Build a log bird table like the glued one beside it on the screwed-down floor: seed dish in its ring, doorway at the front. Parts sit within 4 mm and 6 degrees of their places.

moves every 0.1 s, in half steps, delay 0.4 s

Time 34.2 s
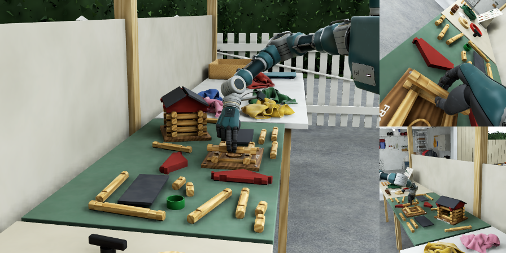C513 R535613647500600500480500402017t515531624i523563625m506563625r490542556l478542551e591532725

R503510501
R504508498
R504510498
R504510498
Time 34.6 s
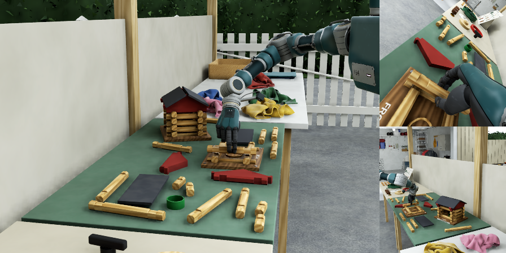C513 R535614648501600499481499402017t515531624i523563625m506563625r490543556l478542551e591533725

R502510499
R502508499
hold
hold
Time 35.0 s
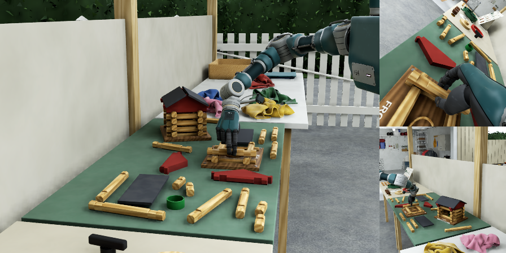C513 R535616648501600498482498402017t515531624i523563625m506563625r490543556l478542551e591534724

R504500498t501514496i499492498m499493498
R504498498t500505499i500497499m500498499
Rt500499500i500501500m500501500
Rt500499500i500501500
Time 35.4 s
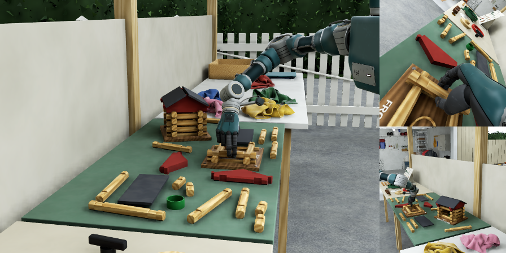C513 R535617648501600498482498402017t515531624i523563626m506563625r490543556l478542551e591534724

Rt500498500i500502500m500502500
R501500497t500498500i500502500m500502500
Rt500495500i500506500m500506500r500499501l500499501
R501496497t500495500m500505500r500499502l500500503
R502480499r500498506l500499503
R501462493t501498500r500499504l501498506
R502448462500510500500
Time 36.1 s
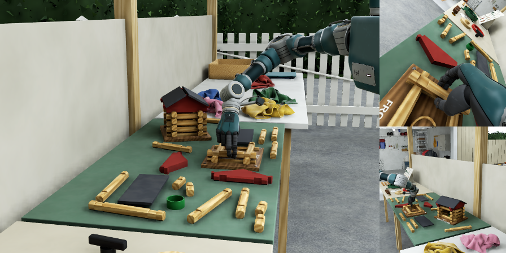C513 R535617648501600498482498402025t514527624i523567626m506567625r490542556l478541551e591534724

R502446428500520500500r500500505l500500503e478484490
R503462408500532500500l500500502e463486479
R504480405500538500500r500500504e458500472
R505492404499542498500e458520468
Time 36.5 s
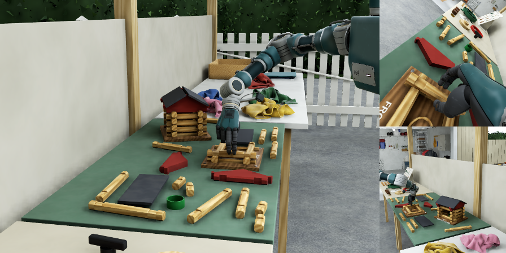C513 R535611646501600498480498402032t515523624i523571626m506571625r490541561l478539557e591532725

R506498406499546498500l501500501e455532460
R505502409500550500500
R503504410502552499500
R502506397502560499500
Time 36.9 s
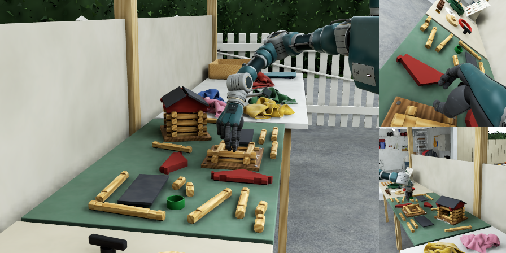C513 R536606628501600499456499410033t515523624i523571626m506571625r490540566l478539559e583532719

R503508382502572499500
R502510371503578501500e429580352
R501510367503580501500e438572326
R500510366503578501500e455564311
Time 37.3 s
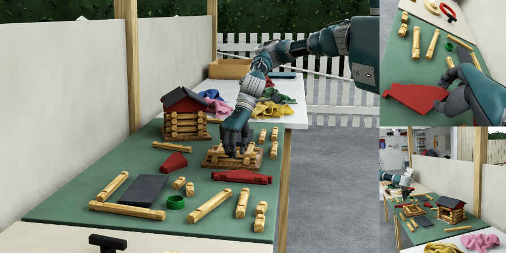C513 R536607610501600499426500432033t515523624i523571626m506571625r490540566l479539560e572543707

R502514365503574501500e476554302
R502518371503564501500e497542312
R503522382503554501500e515528333
R503526414503534501500
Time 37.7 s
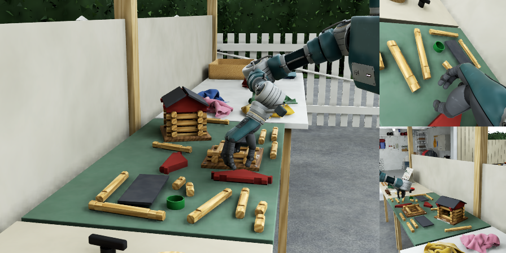C513 R536609583500600499402500481033t515523624i523571626m506571625r490540566l479539560e560558673

R504528448
R502520480500502500500
hold
hold
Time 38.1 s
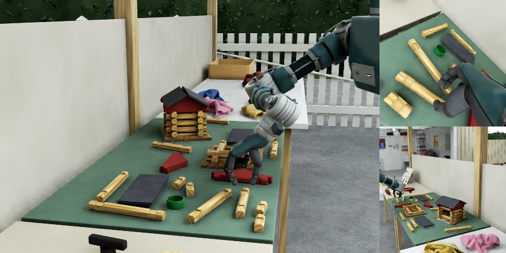C513 R536613560500600500402500518033t515523624i523571626m506571625r490540566l479539560e561565640

hold
R502500499
hold
R500500500
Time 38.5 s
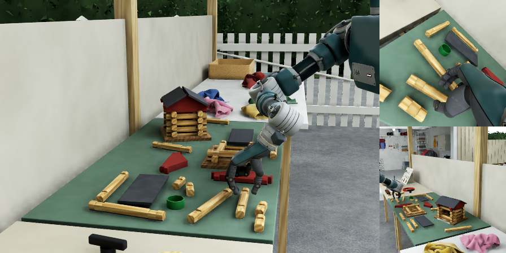C513 R536615557500600500402500519033t515523624i523571626m506571625r490540566l479539560e562566637

R501500502
R501500502
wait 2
R503518501
R503534503
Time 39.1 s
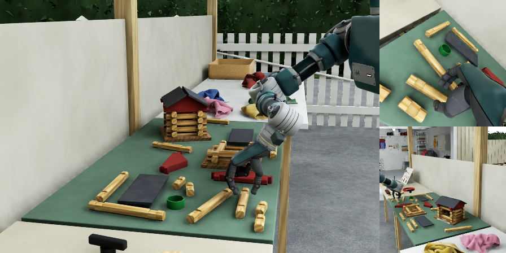C513 R536615557500600500402500519033t515523624i523571626m506571625r490540566l479539560e562566637

R503544503
R503538501
R503526501
hold
hold
